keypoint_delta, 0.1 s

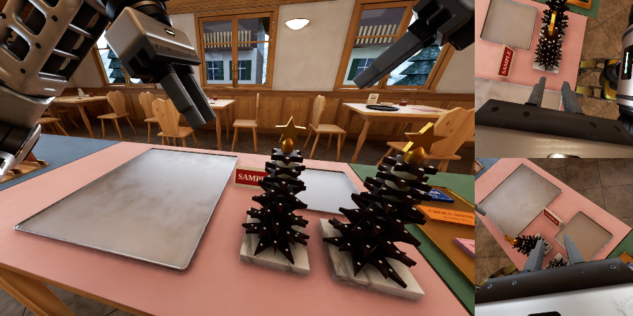R 218 1 295, -43 77 47, 74 0 67, 38. L -54 53 245, 49 87 -11, -23 0 -97, 32. Base. Camera 1132, 0 45 89, 100 0 0

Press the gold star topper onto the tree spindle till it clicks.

R500500500 L496500500500500500500500500 B500500500
